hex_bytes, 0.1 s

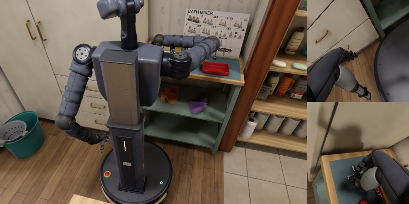R -24 797 1277, 0 100 0, -53 0 85, 9, tips 15 29 124, 15 61 125, 7 45 62, -10 42 56, -22 42 51. L -334 1264 901, 0 100 0, -16 0 -99, 96, tips 15 12 123, 21 -106 124, 4 -106 125, -13 -107 122, -28 -104 102. Base. Camera 1673, 1 68 73, 100 -1 0

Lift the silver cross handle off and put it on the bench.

800800800800800800FFF80E7D88167FF821817800800800800800800800800800800800800800800800000800800800800800800800800800800800800800800800800800800
